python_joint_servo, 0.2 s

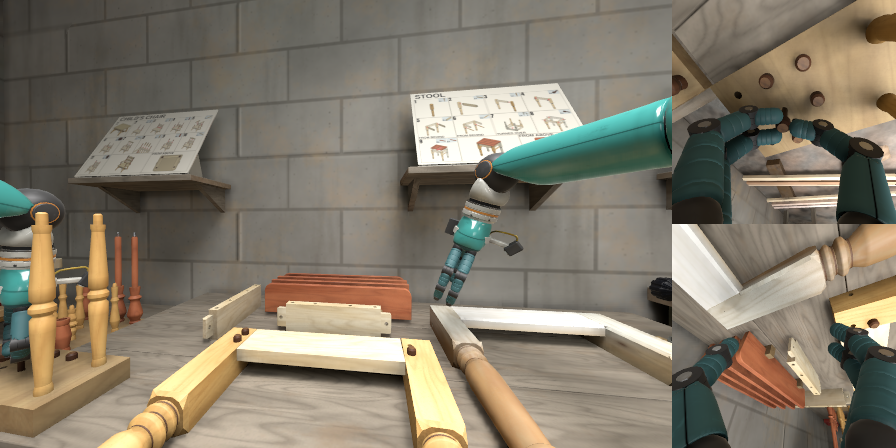R joints 111 42 -75 49 98 -68 -130, 731 -106 825, 23 28 -93, -93 36 -12, 98, tips 0 -58 145, 12 56 147, -12 57 147. L joints 45 93 -30 79 88 -77 65, 462 598 740, -1 10 -100, -46 -89 -8, 6, tips 0 14 129, 12 -9 131, -12 -9 131. Torso joints 362. Base. Head 12 0. Camera 180 19 955, 98 21 -1, 21 -98 0
right.servo_j([1.945, 0.726, -1.305, 0.852, 1.708, -1.187, -2.272])
right.gripper.move(0.098)
right.move_thumb(0.000, -0.058, 0.145)
right.move_index(0.012, 0.056, 0.147)
right.move_middle(-0.012, 0.057, 0.147)
left.servo_j([0.790, 1.618, -0.517, 1.382, 1.541, -1.339, 1.132])
left.gripper.move(0.006)
left.move_thumb(0.000, 0.014, 0.129)
left.move_index(0.012, -0.009, 0.131)
left.move_middle(-0.012, -0.009, 0.131)
torso.move(0.362)
base.move(0.000, 0.000, 0.000)
head.move(0.211, 0.008)

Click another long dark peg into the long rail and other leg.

right.servo_j([1.945, 0.725, -1.305, 0.851, 1.708, -1.187, -2.272])
right.gripper.move(0.099)
right.move_thumb(0.000, -0.059, 0.145)
right.move_index(0.012, 0.057, 0.147)
left.servo_j([0.810, 1.639, -0.501, 1.382, 1.553, -1.370, 1.127])
left.gripper.move(0.002)
left.move_thumb(0.000, 0.011, 0.128)
left.move_index(0.012, -0.007, 0.130)
left.move_middle(-0.012, -0.007, 0.130)
